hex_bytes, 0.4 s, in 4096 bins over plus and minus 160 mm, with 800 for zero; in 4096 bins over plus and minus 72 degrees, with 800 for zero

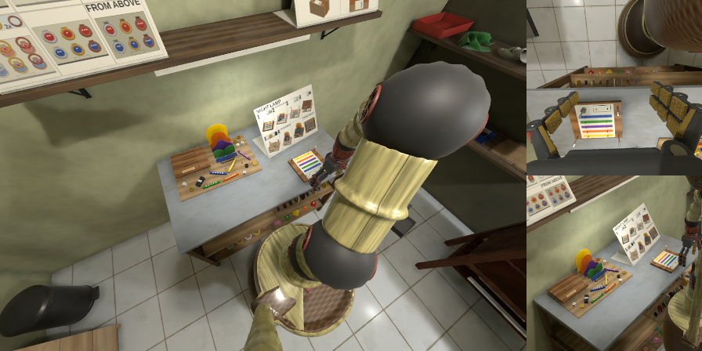R 295 723 424, 0 100 -1, -88 0 -48, 131. Base. Camera 869, 0 85 53, 100 0 0

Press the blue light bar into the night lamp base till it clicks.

491BEB7B18027F9749681800800800
